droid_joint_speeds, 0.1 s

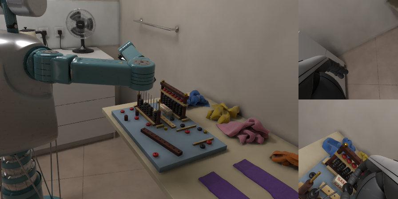R joints 94 58 -82 115 52 -88 81, 542 -290 965, 0 0 -100, 91 -41 0, 9, tips 18 30 106, 18 63 108, 6 45 62. L joints -24 45 21 144 39 -80 26, 318 345 825, -14 0 -99, -99 0 14, 96, tips 15 12 123, 21 -106 124, 4 -106 125. Torso joints 258. Base. Camera -330 -959 1385, 74 54 -40, 61 -79 4

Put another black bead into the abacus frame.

[-0.08, -0.06, -0.03, -0.03, -0.09, 0.04, 0.06, 1.00, 0.000, 0.000, 0.000, 0.000, 0.000, 0.000, 0.000, 0.000, 0.000, 0.00, 0.00, 0.00, -0.01, 0.01, 0.00, 0.00, 0.00, 0.000, 0.000, 0.000, 0.000, 0.000, 0.000, 0.000, 0.000, 0.000, 0.000, 0.000, 0.000, 0.00]
